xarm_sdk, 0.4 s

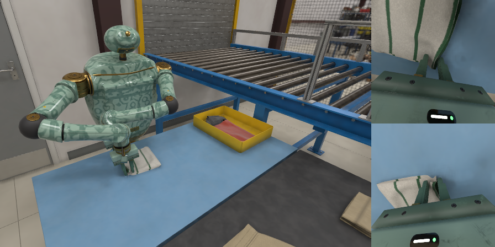R 430 -166 14, 1 9 -100, -12 -99 -9, 23. L 292 -147 15, 2 11 -99, -12 -99 -11, 25. Base. Camera 1167 -438 655, -69 56 -46, 62 79 3
right.set_servo_cartesian([430.0, -165.7, 14.0, -174.6, 0.0, -6.8])
right.set_gripper_position(176)
left.set_servo_cartesian([292.3, -147.2, 14.5, -173.8, -0.4, -6.8])
left.set_gripper_position(191)
base.move(0.0, 0.0, 0.0)

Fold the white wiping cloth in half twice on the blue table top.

right.set_servo_cartesian([429.5, -171.4, 10.7, -171.7, 0.2, -7.0])
right.set_gripper_position(61)
left.set_servo_cartesian([292.1, -152.2, 11.3, -171.1, -0.4, -6.8])
left.set_gripper_position(68)
base.move(0.1, 0.1, 0.0)
